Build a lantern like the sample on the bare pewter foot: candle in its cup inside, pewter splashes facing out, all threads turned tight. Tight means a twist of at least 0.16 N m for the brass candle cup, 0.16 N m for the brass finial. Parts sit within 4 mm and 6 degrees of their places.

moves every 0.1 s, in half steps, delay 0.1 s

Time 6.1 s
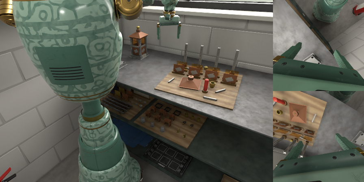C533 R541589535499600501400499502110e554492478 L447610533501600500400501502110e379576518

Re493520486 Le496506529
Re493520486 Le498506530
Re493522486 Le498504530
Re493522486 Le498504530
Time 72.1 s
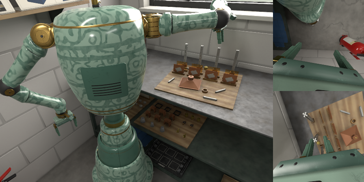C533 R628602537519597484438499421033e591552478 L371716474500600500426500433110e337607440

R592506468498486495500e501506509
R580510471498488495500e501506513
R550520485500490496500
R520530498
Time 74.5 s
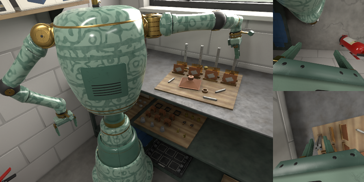C533 R652624527524596485447500415033e590555484 L371716474500600500426500433110e338607440

R500500500500500500500
hold
R500496500
R500484500
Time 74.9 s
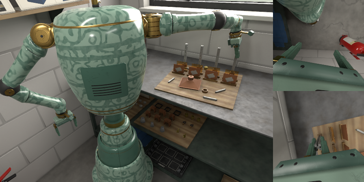C533 R652624527523596485447500415016e590555484 L371716474500600500426500433110e338607440

R500466500
R498454499501498503500
R498446499503494503500
R492438503504484506500
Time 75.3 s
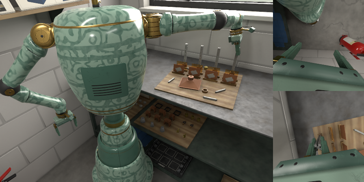C533 R652618527523596486448500415016e591554483 L371716474500600500426500433110e338607440

R480434507505474509500
R452446510503466508500
R425464513501462507500e500498444
R404480515500460504500e500506444
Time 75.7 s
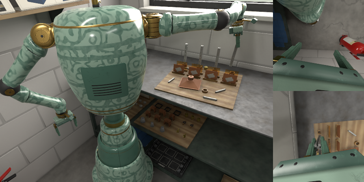C533 R647605529520598492464500407016e591553476 L371716474500600500426500433110e338607440

R394490518500460504500e497500451
R387498519501460503500e497496457
R387500519499462502500e496500468
R385498520498462504500e498500484
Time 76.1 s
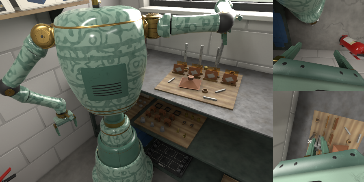C533 R626602532521598499493500400016e591553465 L371716474500600500426500433110e337607440

R385502518498462504500
R387502519501462503500
R385500518501460503500
R385498518499460502500e503504514
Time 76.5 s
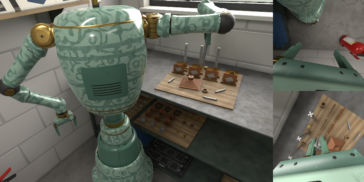C533 R602602536520598504521500402016e590552462 L371716474500600500426500433110e337607440

R385500520499462502500
R385500520498462504500
R385500518498460504500
R385500520499460502500
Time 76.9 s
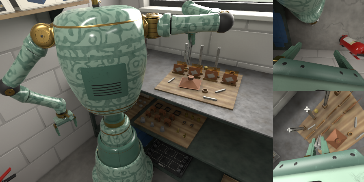C533 R578602541518598510548500412016e591552467 L371716474500600500426500433110e338607440

R384500522499462502500
R386500523499462502500
R384500526499460502500
R387500530499460502500
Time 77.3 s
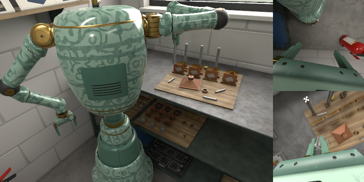C533 R554602545514598514571500430016e591552481 L371716474500600500426500433110e338607440

R391500531499462502500
R388500532499462502500e466508605
R389498535501460503500e453500604
R392498538502460501500
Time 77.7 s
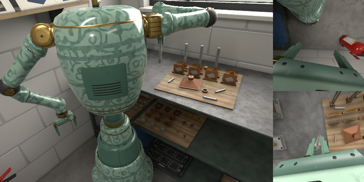C533 R530602552510598517588499453016e585555504 L371716474500600500426500433110e338607440

R392498538500462500500
R391498540499462502500
R395498542501462503500
R395498542501460503500
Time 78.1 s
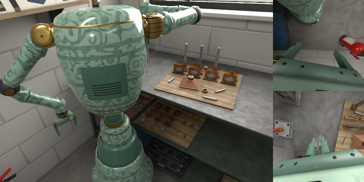C533 R507602561504598519598499481016e572555525 L371716475500600500426500433110e338607440

R395498542500462500500
R394500544500462500500
R394500544501460503500
R394498544501460503500
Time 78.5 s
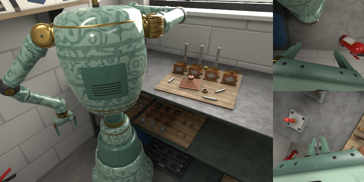C533 R484602570499598519600499509016e554557540 L371716474500600500426500433110e338607440

R397498543502462501500
R394498544502462501500
R394498544502462501500
R397498543499462502500
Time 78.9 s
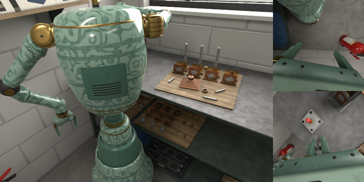C533 R462602580493598518593500538016e534561549 L371716474500600500426500433110e338607440

R399500542501462503500
R402508540503460503500
R411518536505460504500
R439536526507464505500
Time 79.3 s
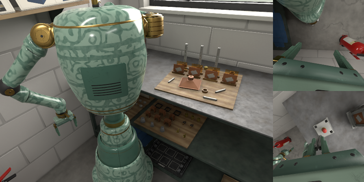C533 R440603589487598515578501563016e511564551 L371716474500600500426500433110e338607440

R468554513509472508500
R491554505508480508500
R499542502504488506500
R500522500
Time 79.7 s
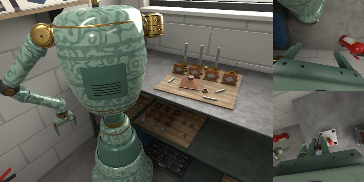C533 R431613593479596516562500578016e504572549 L371716474500600500426500433110e338607440

R501506498
hold
hold
hold
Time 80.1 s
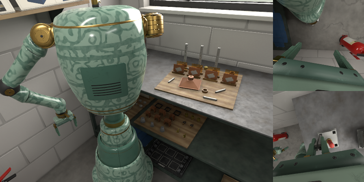C533 R431616593478596516561500579016e505574549 L371716474500600500426500433110e338607440

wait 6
R500500500
R499502502
R498506504502500501500
R498506504
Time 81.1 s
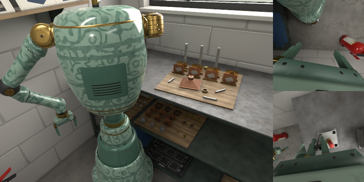C533 R431616593478596516561500579016e505575549 L371716474500600500426500433110e338607440

R498508504
R501508503500502500500
R502508501
R501508498
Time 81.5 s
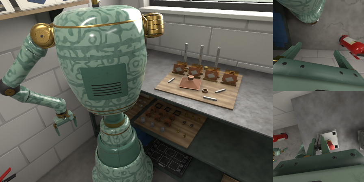C533 R430618594478596517561500579016e504576548 L371716474500600500426500433110e338607440

R501508498
R501508498
R501508498
R501508498
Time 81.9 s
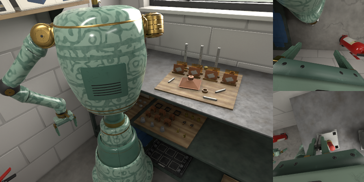C533 R430621594478596517562500579016e504577548 L371716474500600500426500433110e338607440

R501508498
R500508500
R500506500
R501504498
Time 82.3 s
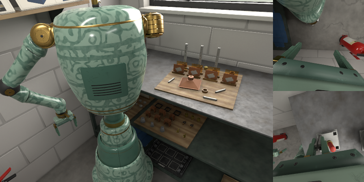C533 R430623594478596517561500579016e504578548 L371716474500600500426500433110e338607440

R501502498
R501504498
hold
R501506498
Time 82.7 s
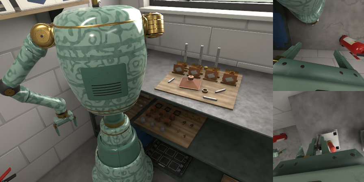C533 R430623594478596518561500579016e504578547 L371716474500600500426500433110e338607440

hold
R500498500
hold
hold
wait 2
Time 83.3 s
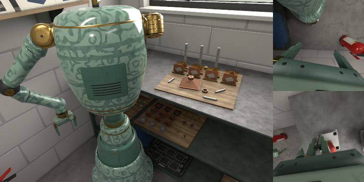C533 R430623594478596517562500579016e504578548 L371716474500600500426500433110e338607440

hold
R501500498500500500516
hold
hold
hold
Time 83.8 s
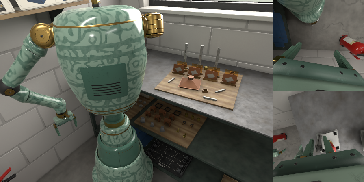C533 R430623594478596517561500579032e504578547 L371716474500600500426500433110e338607440

R502494501
R502478501
R500456500
R500436500
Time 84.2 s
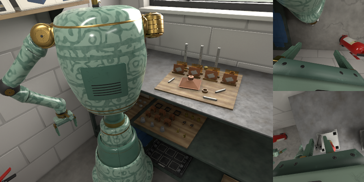C533 R430622594478596517562500579032e504577548 L371716474500600500426500433110e338607440

R510428498500508500500
R541442496500532500500
R574464495500552500500
R597484492498560499500
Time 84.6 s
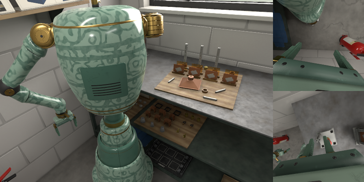C533 R434608594480596520569500572032e508571550 L371716474500600500426500433110e338607440

R609494490498562499500
R612500487498564499500
R612500487498564499500
R613500486498562499500
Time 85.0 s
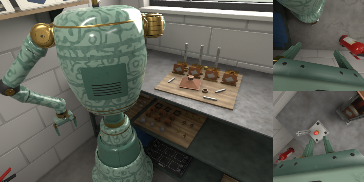C533 R456606592490596527594500534032e527568549 L371716474500600500426500433110e338607440

R613500486498562499500
R615500486498564499500
R613500486499564497500
R613500486498564499500
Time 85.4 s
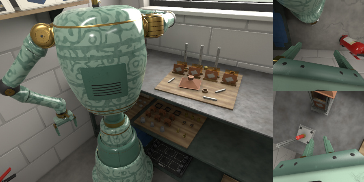C533 R480606589502596528599501488032e544563545 L371716474500600500426500433110e338607440

R611500485498562499500
R612500483498562499500
R612500483498562499500
R614500484498564499500
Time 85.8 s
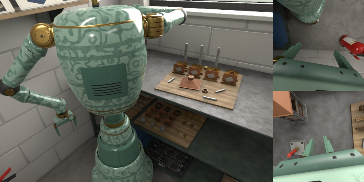C533 R501606586513596525587501450032e559558537 L371716474500600500426500433110e338607440

R612500483499564497500
R610500482499564497500
R610498482498564499500
R610498482498562499500
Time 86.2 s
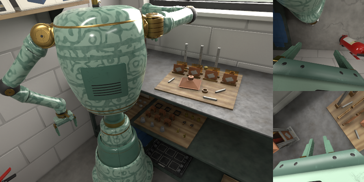C533 R527606582524596514549501413032e570555527 L371716474500600500426500433110e338607440

R608498481500562500500
R608500481500564500500
R606500482499562497500
R606498482499562497500
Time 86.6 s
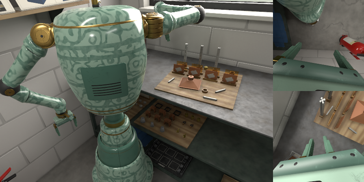C533 R551606578527596501504500400032e577554518 L371716474500600500426500433110e338607440

R602498481498560499500
R592500483500554500500
R573504488501544498500
R542514494501528498500
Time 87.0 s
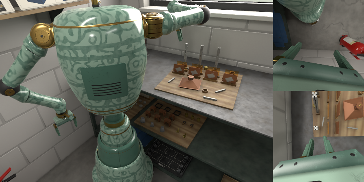C533 R573606574524596489460499408032e581553511 L371716474500600500426500433110e338607440

R517522496501514498500
hold
R498504499500502500500
hold
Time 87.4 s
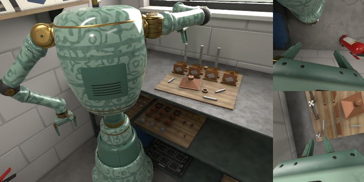C533 R578609573523596486448500415032e582554511 L371716474500600500426500433110e338607440

hold
R500498500
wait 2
R504516495500500500503
R510534491
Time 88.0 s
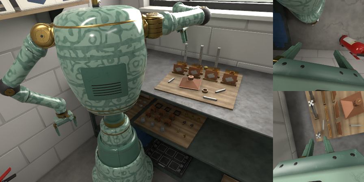C533 R578609573523596485447500415032e582554511 L371716474500600500426500433110e338607440

R516550489
R516556489
R512550492
R509536495501498498500
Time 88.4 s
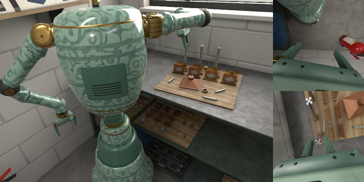C533 R581619571523596485447499415035e582557509 L371716474500600500426500433110e338607440

R504518495
R502504496500500500500
hold
hold
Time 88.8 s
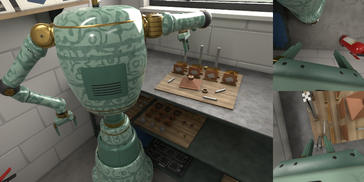C533 R582624571524596485448500415035e583558509 L371716474500600500426500433110e338607440

R500500500500500500465
hold
hold
hold
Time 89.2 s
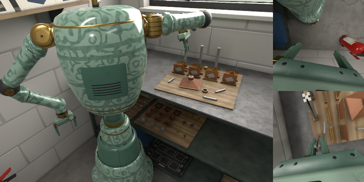C533 R582624571524596485448500415015e583558509 L371716474500600500426500433110e338607440

R500496500
R500482500
R500466500
R498454499500496500500
R493450501500488500500
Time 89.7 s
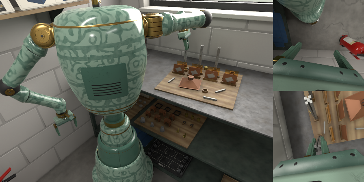C533 R582621571524596485448500415016e583557508 L371716475500600500426500433110e338607440

R467464512500470500500
R433482523500452500500
R409492530500440500500
R397496532500436500500e480496535
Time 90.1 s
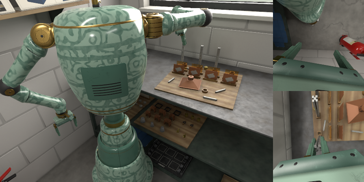C533 R578614572526596489462500407016e582556509 L371716474500600500426500433110e338607440

R392498534499434502500
R392498534499432502500
R392498534499432502500
R390498533502432501500
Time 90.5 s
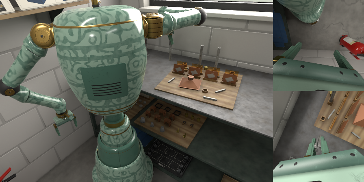C533 R553613581528596504516499401016e577556518 L371716474500600500426500433110e338607440

R393498532502434501500
R390498533499434502500
R388498532499434502500
R388498532502432501500
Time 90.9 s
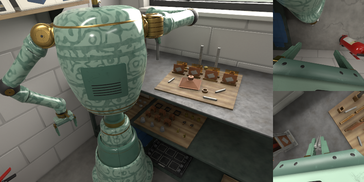C533 R529613588522596517562499421016e569558528 L371716474500600500426500433110e338607440

R388498532502432501500
R391498531499434502500
R389498530499434502500
R389498530502434501500
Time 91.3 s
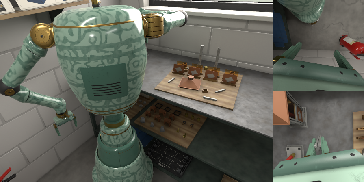C533 R505613595511596525592500461016e557562538 L371716474500600500426500433110e338607440

R389498530502434501500
R387496530500432500500
R388496528499432502500
R389498526501434503500
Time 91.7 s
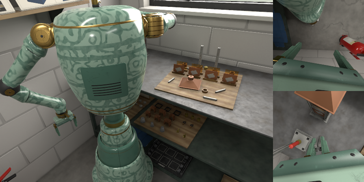C533 R481613602498596527599499511016e541566546 L371716474500600500426500433110e338607440

R390498527502434501500
R393498526502436501500
R403498523499440502500
R417500521499448502500
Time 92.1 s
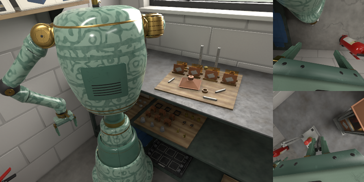C533 R456613608485596522582500557016e521568550 L371716474500600500426500433110e338607440

R449510513502464501500
R478520506502480501500
R497516503
hold
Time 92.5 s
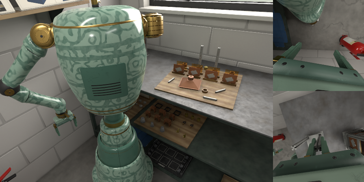C533 R444616611479596517562500579016e507569550 L371716474500600500426500433110e338607440

R503498499500500500500
hold
hold
hold
hold
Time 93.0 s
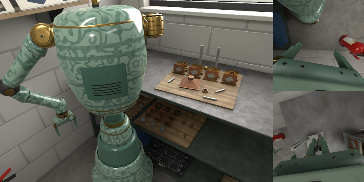C533 R444616611478596517561500579016e506569550 L371716474500600500426500433110e337607440

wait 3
R498502499
R497504501
R497506501
R497508501502498501500
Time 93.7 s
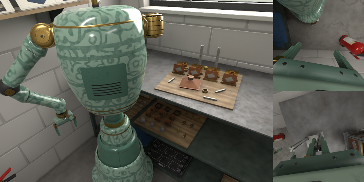C533 R444617611478596517561500579016e506570550 L371716474500600500426500433110e338607440

R498508499
R498506499
R500506500
R500508500
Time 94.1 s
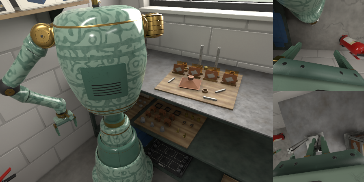C533 R443619612478596517561500580016e505571550 L371716474500600500426500433110e338607440

R501510498
R501508498
R501508498
R501508498
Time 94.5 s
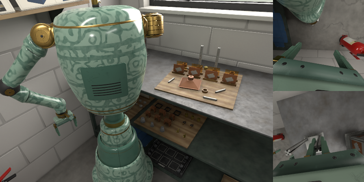C533 R443622612477596517561500579016e505572549 L371716474500600500426500433110e338607440

R501508498
R500508500
R500506500
R501502498
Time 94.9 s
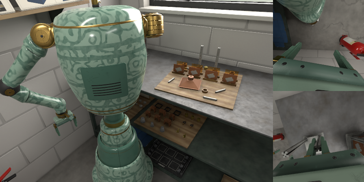C533 R443624612477596517561500580016e505573549 L371716474500600500426500433110e338607440

R501504498
hold
R500506500
R500508500
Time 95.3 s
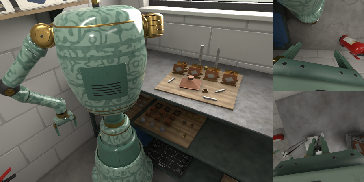C533 R443624612477596517561500580016e505573549 L371716474500600500426500433110e338607440

R500498500
hold
hold
R501498498
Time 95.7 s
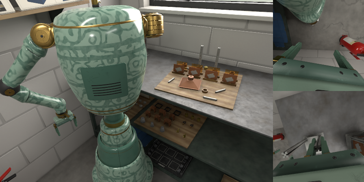C533 R443624612478596517561500580016e505573549 L371716475500600500426500433110e338607440

hold
hold
R501500498500500500516
hold
